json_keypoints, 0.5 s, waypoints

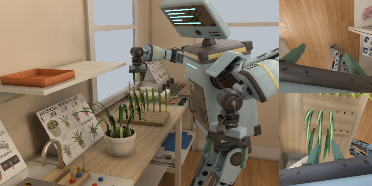R 346 -496 291, -1 -2 -100, -100 7 0, 31. L 137 524 227, -1 2 -100, 63 -78 -2, 110. Base. Camera 517 1375 686, -9 -97 -24, -99 10 -2
{"right": {"points": [346.6, -493.4, 410.5, 371.5, -497.7, 290.5, 320.4, -494.0, 290.7]}, "left": {"points": [138.0, 521.4, 346.8, 178.1, 473.2, 225.6, 96.3, 574.2, 228.1]}, "base": [0.0, 0.0, 0.000]}

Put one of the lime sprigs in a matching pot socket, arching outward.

{"right": {"points": [357.5, -661.1, 376.3, 381.4, -671.8, 256.4, 332.2, -657.2, 256.2]}, "left": {"points": [137.9, 521.2, 346.9, 178.1, 473.1, 225.7, 96.2, 574.1, 228.2]}, "base": [0.0, -0.1, 0.000]}
